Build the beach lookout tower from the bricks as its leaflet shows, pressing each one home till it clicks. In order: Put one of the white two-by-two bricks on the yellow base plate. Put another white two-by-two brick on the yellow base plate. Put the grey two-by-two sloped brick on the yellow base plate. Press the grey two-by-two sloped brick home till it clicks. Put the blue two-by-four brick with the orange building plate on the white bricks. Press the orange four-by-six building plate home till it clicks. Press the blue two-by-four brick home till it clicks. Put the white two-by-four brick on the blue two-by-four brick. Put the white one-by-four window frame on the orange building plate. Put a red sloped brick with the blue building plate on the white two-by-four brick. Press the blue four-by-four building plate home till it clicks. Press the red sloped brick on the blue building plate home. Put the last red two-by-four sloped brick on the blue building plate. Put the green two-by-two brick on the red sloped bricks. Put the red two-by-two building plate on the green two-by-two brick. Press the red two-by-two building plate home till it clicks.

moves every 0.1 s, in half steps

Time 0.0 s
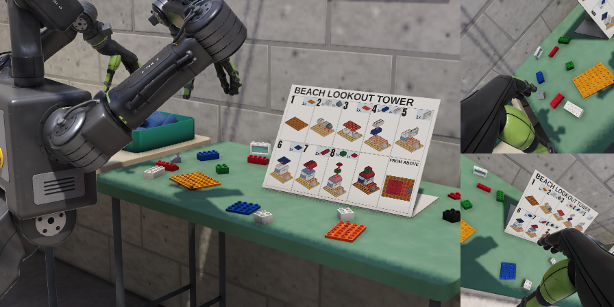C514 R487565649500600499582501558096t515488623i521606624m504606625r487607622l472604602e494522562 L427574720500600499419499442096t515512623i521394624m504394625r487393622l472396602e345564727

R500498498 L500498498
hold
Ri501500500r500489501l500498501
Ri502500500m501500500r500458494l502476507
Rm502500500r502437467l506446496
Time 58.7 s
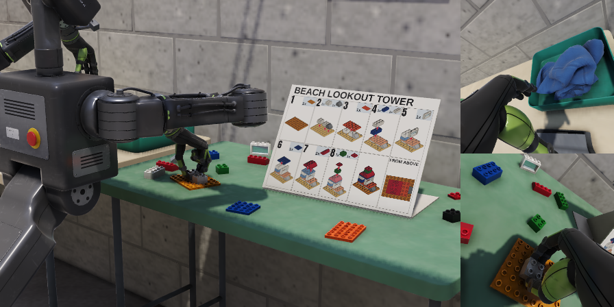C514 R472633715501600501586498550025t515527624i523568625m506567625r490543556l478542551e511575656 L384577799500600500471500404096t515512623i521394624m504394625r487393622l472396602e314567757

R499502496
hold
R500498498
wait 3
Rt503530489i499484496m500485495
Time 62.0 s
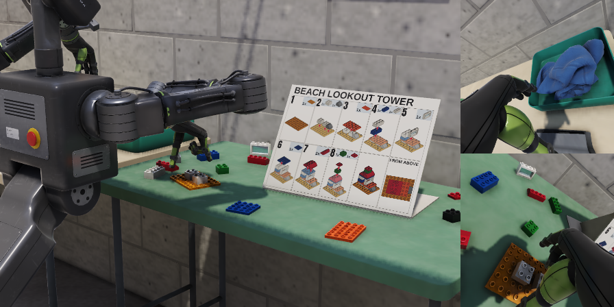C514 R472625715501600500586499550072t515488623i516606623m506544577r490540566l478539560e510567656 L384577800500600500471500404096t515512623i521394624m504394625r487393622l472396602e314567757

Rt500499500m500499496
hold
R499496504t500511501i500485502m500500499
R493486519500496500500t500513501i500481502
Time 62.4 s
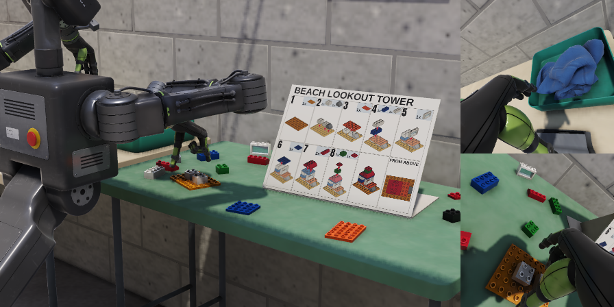C514 R472625716501600500586499550062t515492624i515596625m506543574r490540566l478539560e510567656 L384577799500600500471500404096t515512623i521394624m504394625r487393622l472396602e314567757

R488480537500488500500t500514501i500484501
R483484552500478500500i500488500
R483488556500468500500i500495500
R484492550502464500500t500503498i500495500
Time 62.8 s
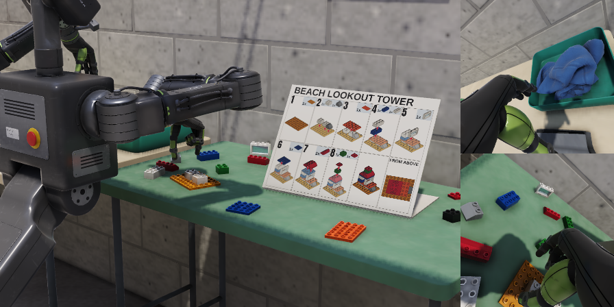C514 R468622727501600499575500566044t515504625i515582625m506543574r490540566l478539560e507566661 L384577800500600500471500404096t515512623i521394624m504394625r487393622l472396602e314567757

R487494542502462500500t500509499
R487496540502462500500t500502500i500497500e497498504
R487496542502462502500t500511500i501486499m500500498r500500499l500500499e497498504
R487498542500462502500t500504500i500499500m501500500r500501500l501500500e495500507
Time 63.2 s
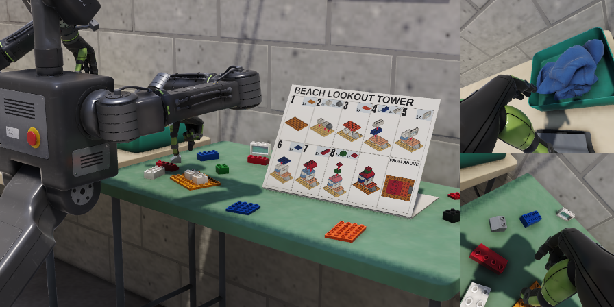C514 R465622737501600499554500584030t515513624i516572625m506544573r490540565l478539559e507565662 L384577799500600500471500404096t515512623i521394624m504394625r487393622l472396602e314567757

R487498540500462500500t500514498i500490498m500500499r500500499l501500499
R487496540502462500500t499500500i499507500m500500501r500500501l500500501
R487498540502462500500
R487500540502462500500t500495501
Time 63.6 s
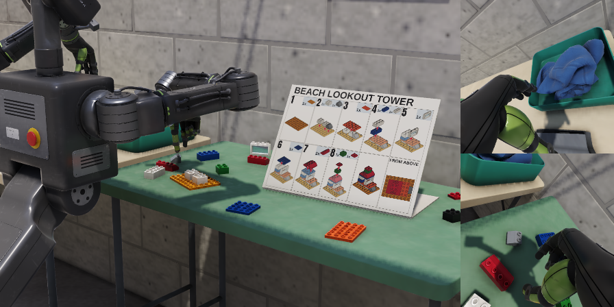C514 R463622747501600499528500596030t515516624i515578625m506543574r490540566l478539560e506566663 L384577800500600500471500404096t515512623i521394624m504394625r487393622l472396602e314567757

R485500540502462502500
R485500542502462500500
R487502544502462500500
R486508548502464500500e479510527
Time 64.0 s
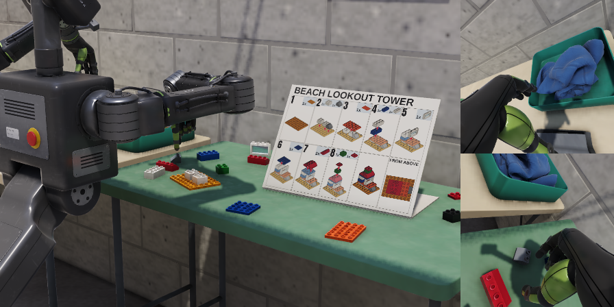C514 R459623757500600500500500600032t515515625i515579625m506543574r490540566l478539560e503569667 L384577800500600500471500404096t515512623i521394624m504394625r487393622l472396602e314567757

R486516550502468500500
R487524542500478500500
R489526531500488500500
R496516513502494500500
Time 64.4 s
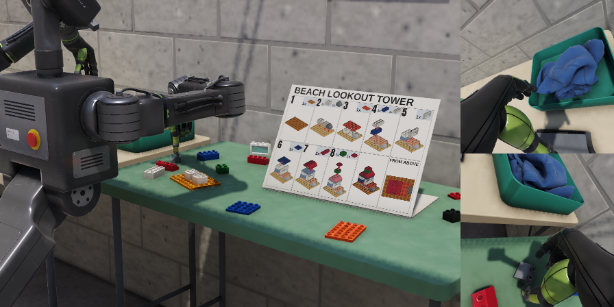C514 R457628765500600499485501599032t515515625i515579625m506543574r490540566l478539560e498573674 L384577800500600500471500404096t515512623i521394624m504394625r487393622l472396602e314568757

R500504500
hold
hold
hold
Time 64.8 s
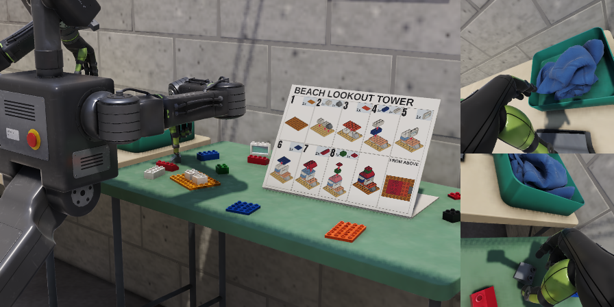C514 R457628765500600500485500599032t515515625i515579625m506543574r490540566l478539560e498574674 L384577799500600500471500404096t515512623i521394624m504394625r487393622l472396602e314568757

R500512500t500503500i500498500 Le494490497
R502526502t500506499i500497500r500500499l500500499
R502532502t501510499i501492500m500500498r500500498l501500498
R502530498t500503500i500498500m499500500r499500500l501500500
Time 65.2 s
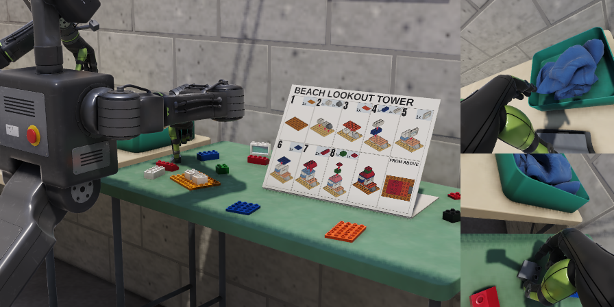C514 R457634766500600500484500599021t516522624i515574625m506543573r490540565l479539559e497576675 L384577800500600500471500404096t515512623i521394624m504394625r487393622l472396602e313567757

R500514498t500497500m500500501r500500501
Rm500500501r500500501l500500501
hold
Rt500504500i500496500
hold
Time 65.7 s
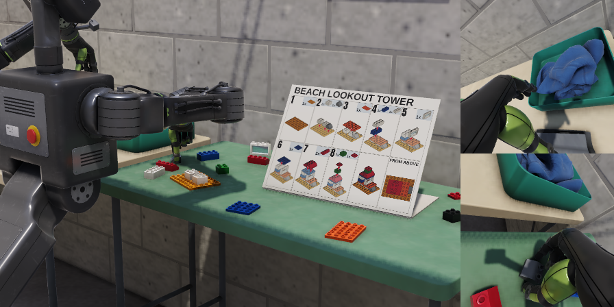C514 R457635766500600500485500599025t515519624i515575625m506543574r490540566l479539560e497577675 L384577799500600500471500404096t515512623i521394624m504394625r487393622l472396602e313567757

Ri500496500
Rt500503500i500496500
Rt500503500i500496500
Ri500496500
Rt500503500i500496500
Rt500502500i500497500
Rt500508499i501492498m500500498r500500498l500501498
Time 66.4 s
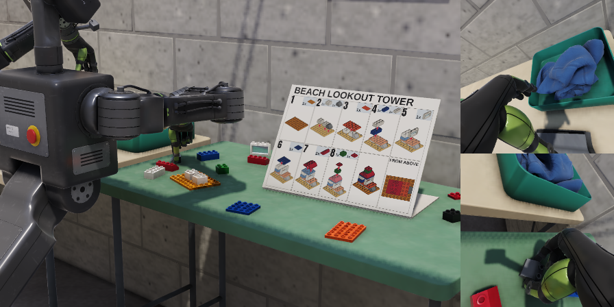C514 R457635766500600500485500599017t516524624i515569626m506543574r490540566l479539560e497577675 L384577800500600500471500404096t515512623i521394624m504394625r487393622l472396602e313567757

Rt501513497i502486496m500500497r500500497l501500497
Rt501514496i502486496m500500497r500500497l501500497
Rt501516496i502485496m500500497r500500497l501500497
Rm500500497r500500497
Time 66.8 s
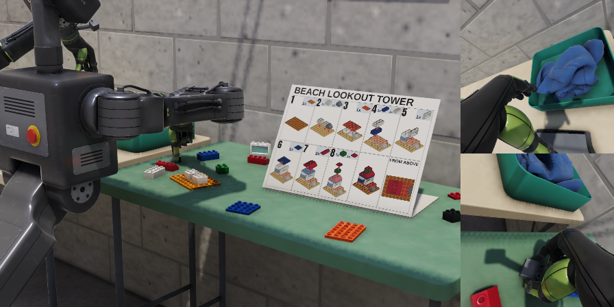C514 R457635766500600500485500599014t516526624i516567625m506543570r490540562l479539556e497577675 L384577800500600500471500404096t515512623i521394624m504394625r487393622l472396602e313567757

Rm500500497r500500497l500500498
Rm500500497r500500497l500500498
R501494496
R501482494500502500500m500500497r500501498l500501498
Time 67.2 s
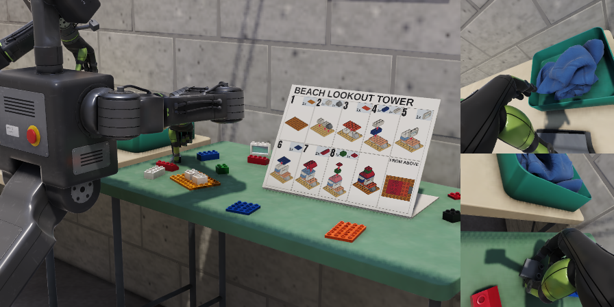C514 R457635766500600500485500599014t515526624i516567625m506544567r490540559l479539554e497577674 L384577800500600500471500404096t515512623i521394624m504394625r487393622l472396602e313567757

R502468490500506500500
R506460473500514500500
R511462457500524500500m500501498r499501498l500501499
R512472453500532500500
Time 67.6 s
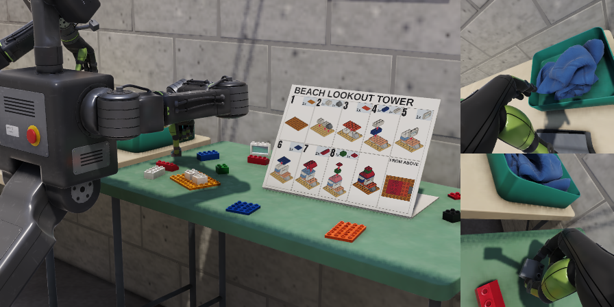C514 R458628761500600500495500600015t515526624i516567625m506544564r490541557l479541552e500572671 L384577800500600500471500404096t515512623i521394624m504394625r487393622l472396602e313567757

R511482459500534500500
R510488463498534500500t502515496m500501499r500502499l500501499e508480489
R510490463498536500500
R508492461498536500500
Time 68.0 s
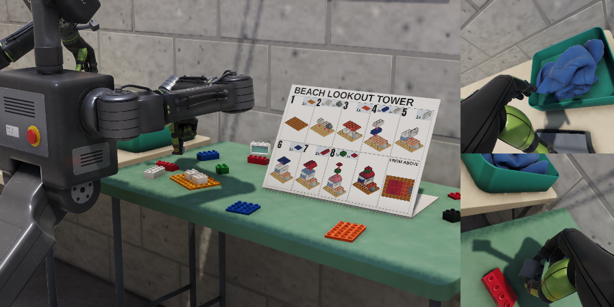C514 R461625753500600500521500598015t516526624i516567625m506545562r490543556l478542551e503569668 L384577800500600500471500404096t515512623i521394624m504394625r487393622l472396602e314567757

R508492461500536500500
R510494463500536500500
R510494463500536500500
R508494463498536500500
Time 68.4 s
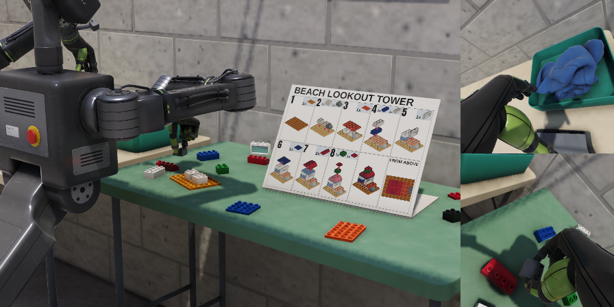C514 R463624745500600500547500588015t516526624i516567625m506545562r490543556l478542551e504568666 L384577799500600500471500404096t515512623i521394624m504394625r487393622l472396602e314567757

R508494463498534500500e498486502
R508496461498534500500
R510496461500536500500
R510496461500536500500
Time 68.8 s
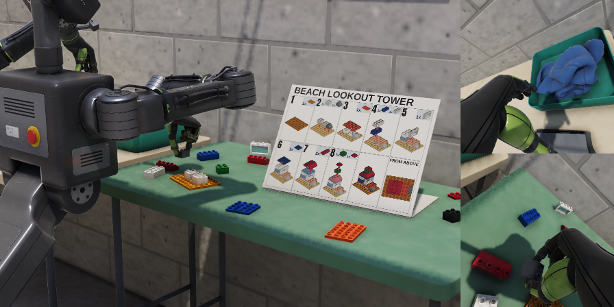C514 R465623737500600500569500573015t516526624i516567625m506545562r490543556l478542551e504566666 L384577800500600500471500404096t515512623i521394624m504394625r487393622l472396602e314567757

R510498461498536500500
R509498455498534500500
R512500451500532500500
R514504452500524500500
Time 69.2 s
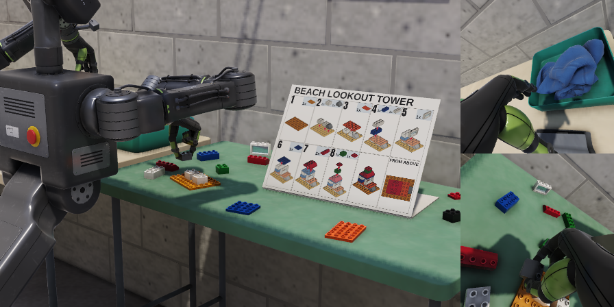C514 R467623728500600500585500553015t516526624i516567625m506545562r490543556l478542551e504567666 L384577800500600500471500404096t515512623i521394624m504394625r487393622l472396602e314567757

R511510457498514500500
R506508473
hold
hold
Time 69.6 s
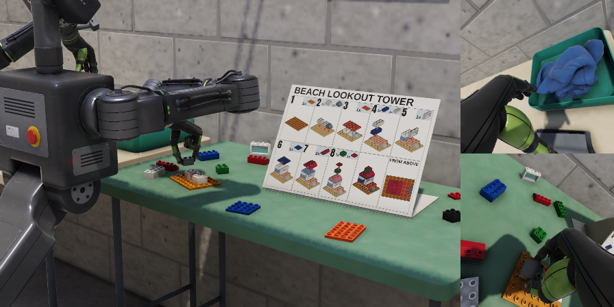C514 R468625722500600499588500547015t516526624i516567625m506545562r490543556l478542551e506568663 L384577799500600500471500404096t515512623i521394624m504394625r487393622l472396602e314567757

hold
R498510500500498500500
R498524500500496500500
R498530498500496500500e500510502
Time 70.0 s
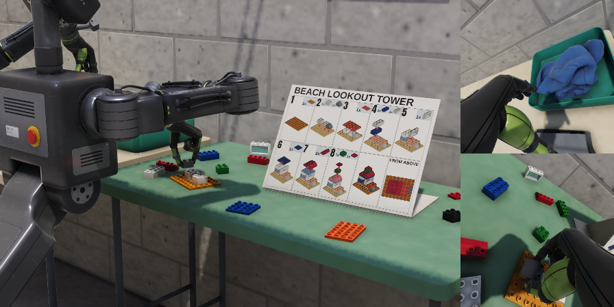C514 R468628723501600499587500549015t516526624i516567625m506545562r490543556l478542551e506570664 L384577800500600500471500404096t515512623i521394624m504394625r487393622l472396602e314567757

R500526498
R500514498
hold
hold
hold
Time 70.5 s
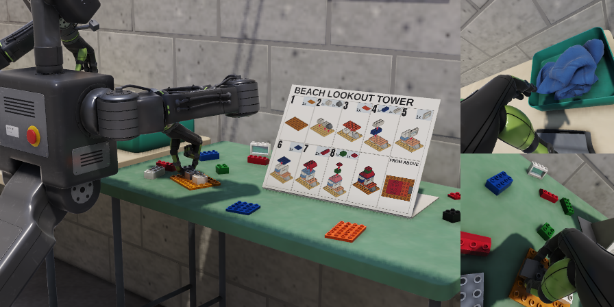C514 R468632723501600499587500550015t516526624i516567625m506545562r490543556l478542551e506571664 L384577800500600500471500404096t515512623i521394624m504394625r487393622l472396602e314567757

R501498494500498498500
R501498492
R503500494
R504504499
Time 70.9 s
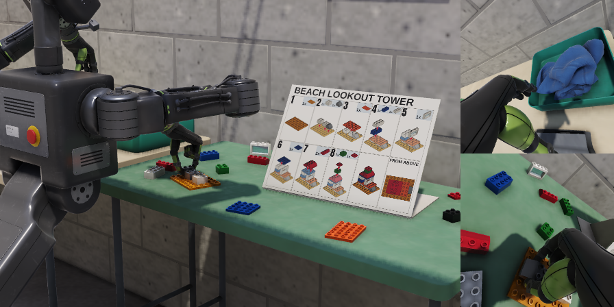C514 R468632722501600499586499550015t516526624i516567625m506545562r490543556l478542551e506571663 L384577799500600500471500404096t515512623i521394624m504394625r487393622l472396602e314567757

R502504498
R499500496
R499500496
R502500498
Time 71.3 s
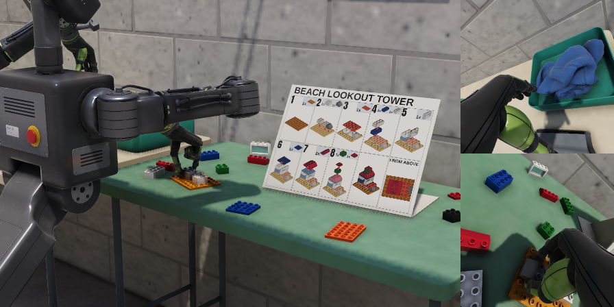C514 R468633722501600499586499550015t516526624i516567625m506545562r490543556l478542551e506571663 L384577799500600500471500404096t515512623i521394624m504394625r487393622l472396602e314567757

R504500501
R504500501
R500500498
R499502496
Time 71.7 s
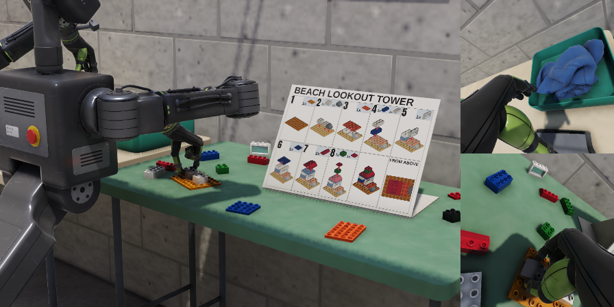C514 R469633722501600499586499550015t516526624i516567625m506545562r490543556l478542551e506571663 L384577800500600500471500404096t515512623i521394624m504394625r487393622l472396602e314567757

hold
R498504498
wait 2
Rt503518495i502482495
R499504496t503524492i503477492
R499506496t503525492i503476492
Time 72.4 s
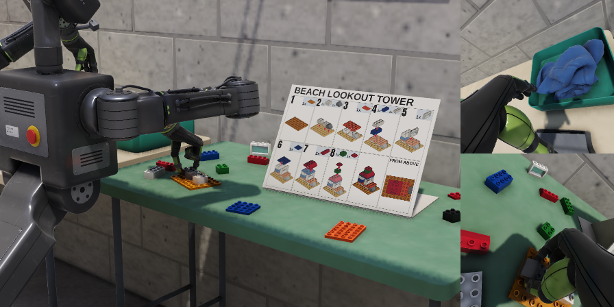C514 R469633722502600499586499550015t516527624i516567625m506545562r490543556l478542551e506572663 L384577799500600500471500404096t515512623i521394624m504394625r487393622l472396602e314567757

R499510496i503475491
R497514493
R497516493
R497518493
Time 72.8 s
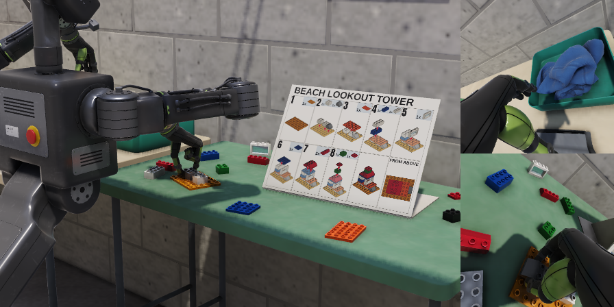C514 R469634722502600500586499550014t515527624i515567625m506545562r490543556l478542551e506572663 L384577799500600500471500404096t515512623i521394624m504394625r487393622l472396602e314567757

R497520493498500502500
R497524491t502524492
R497528491
R497532491498500502500
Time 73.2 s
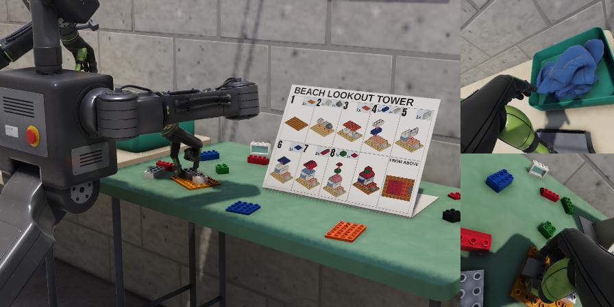C514 R468634722501600500586499550014t515528623i514569625m506545562r490543556l478542551e506573663 L384577799500600500471500404096t515512623i521394624m504394625r487393622l472396602e314567757

hold
R502500498
R502500498498500500500
hold
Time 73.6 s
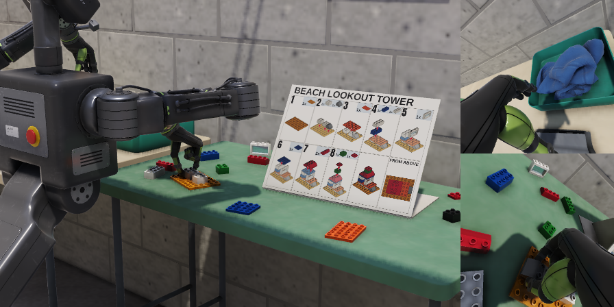C514 R468634722501600499587500550014t515528624i515568625m506545562r490543556l478542551e506573663 L384577800500600500471500404096t515512623i521394624m504394625r487393622l472396602e314567757

hold
R501500496
hold
R500498498
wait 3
Rt501515496i503484496
Rt500503500i500497500
Rt500498500i500502500
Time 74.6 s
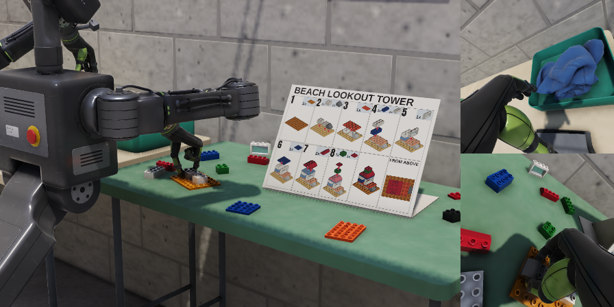C514 R468633722501600499587499550015t515527624i515569625m506545562r490543556l478542551e506573663 L384577799500600500471500404096t515512623i521394624m504394625r487393622l472396602e314567757

Rt500497500i500503500
Rt500496500i500504500
Ri500503500
Rt500497500i500501500
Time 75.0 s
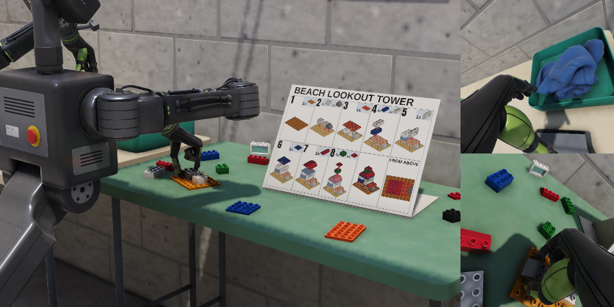C514 R468634722501600499587499550021t515523624i514573625m506545562r490543556l478542551e506573663 L384577800500600500471500404096t515512623i521394624m504394625r487393622l472396602e314567757

hold
R500494498
R501484496500500502500t500498500m500499503r500498502l500499502
R501474494m500498507r500499504l500499503
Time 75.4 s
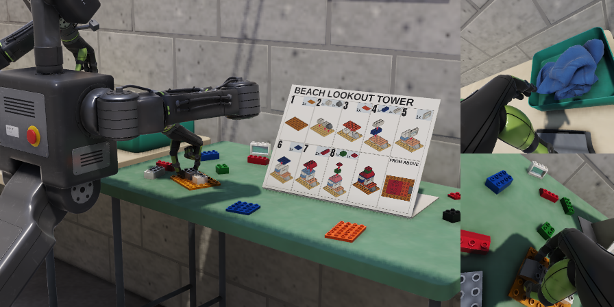C514 R468632722500600499587500550023t515521624i514573625m506545564r490542557l478541552e506572663 L384577800500600500471500404096t515512623i521394624m504394625r487393622l472396602e314567757

R503470492500500502500m500498507r500497505l501498506
R503472494m500499507r500499506l501499503
Rm500500505r500500504
R500494498i500501500m500500502r500501503l500500502
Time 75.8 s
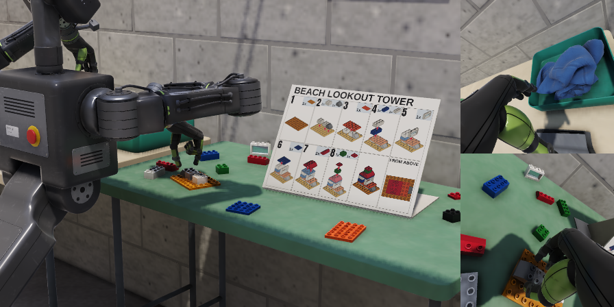C514 R469628721500600499587501550023t515520624i515573625m506543573r490541563l478540556e507570662 L384577799500600500471500404096t515512623i521394624m504394625r487393622l472396602e314567757

Rt500503501i500496500m500501502r500500503l500499504
R500498498t500504501i500494500
Rt500504500
Rt500505500i500494500
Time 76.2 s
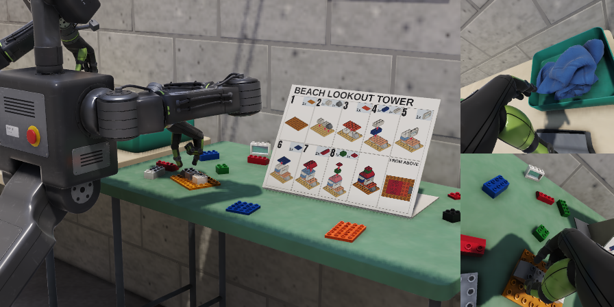C514 R469627722500600499587501550017t515524624i515568626m506544574r490540566l478539560e507570662 L384577800500600500471500404096t515512623i521394624m504394625r487393622l472396602e314567757

Rt500505500i500494500l501500500
Rt500504500i501494500
Rt500505500i501494500
Rt500505500i501494500
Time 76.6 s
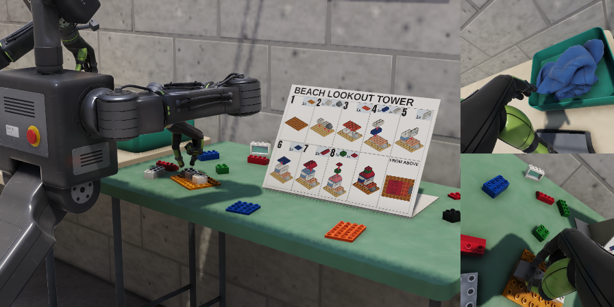C514 R469627722500600499587501550007t515530625i516560626m506544574r490540566l479539559e507570662 L384577800500600500471500404096t515512623i521394624m504394625r487393622l472396602e314567757

Rt500505500i500494500
Rt500505500i500494500
Rt500505500i501494500
Rt500505500i501495499
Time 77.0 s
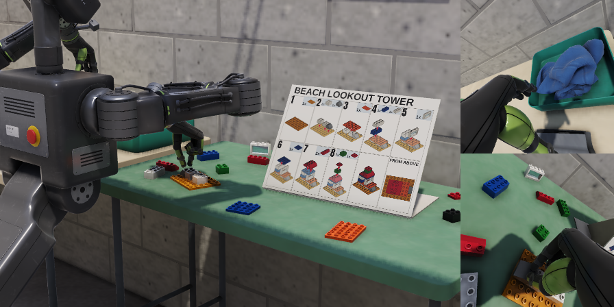C514 R469627722500600499587501550000t515536625i516553626m506544574r490540566l479539559e507570662 L384577800500600500471500404096t515512623i521394624m504394625r487393622l472396602e314567757

Rt500505500
Rt500505500
Rt500502499i500499500
Rt501507497i501492498m500500499r500500499l500500499
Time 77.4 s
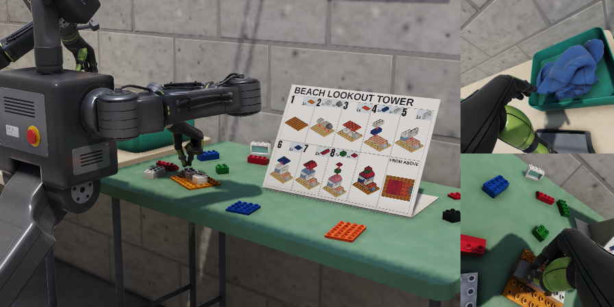C514 R469627722500600499587501550000t515540625i517552626m506544574r490540566l479539559e507570662 L384577800500600500471500404096t515512623i521394624m504394625r487393622l472396602e314567757

Rt501513495i502485495m500500497r500500497l500500497
Rt502514495i503485494l501500497
R500502500502500500500t501505498i501495498m500500497r500500497l501501497
R500506500t501504499i500497499m500500497r500500497l501500498
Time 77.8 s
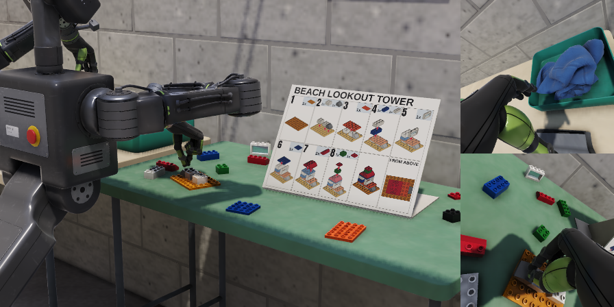C514 R469628722500600500586500550000t515540624i519551625m506544570r490540562l479540556e507570662 L384577800500600500471500404096t515512623i521394624m504394625r487393622l472396602e314567757

R500510500502500500500t500504499m500500497r500500497l500500498
R500510498t500504499m500500497r500501498l500501499
R501512496m500500499
R501516494t502511496i502489496
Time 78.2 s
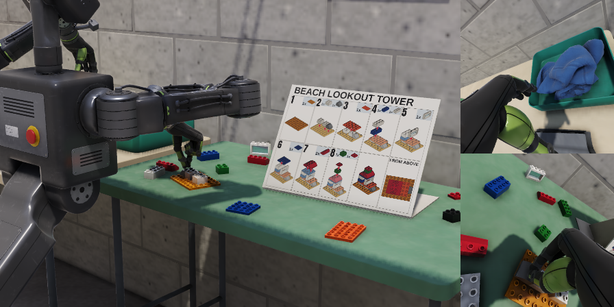C514 R468629722500600501586500550000t514541624i517551626m506544567r490541560l479541554e507571662 L384577799500600500471500404096t515512623i521394624m504394625r487393622l472396602e314567757

R501520494t502516493i503483492m500500499r499501499l500500499
R501526494498500502500m500500497r499501498l500500498
R503528494t502514494i503484493r500501497
R503532492t503512494i503485493m500501497l500501498
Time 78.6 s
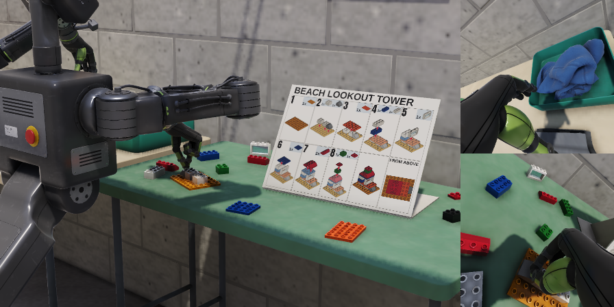C514 R468629722499600501586500551000t513543622i517551625m506544565r490542558l479541552e507572662 L384577799500600500471500404096t515512623i521394624m504394625r487393622l472396602e314567757

R505536493r500501498
R505540493t503510495i504485493l500501499
R504502501500500500500i504486494m500500499
Rt503507497
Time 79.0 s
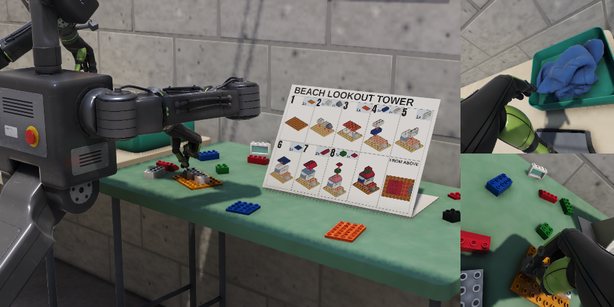C514 R468629722499600501586500550000t513550618i523542622m506545563r490543556l478542551e507572662 L384577799500600500471500404096t515512623i521394624m504394625r487393622l472396602e314567757

Rt502502499i497497499
Ri497498499
hold
Ri499495497
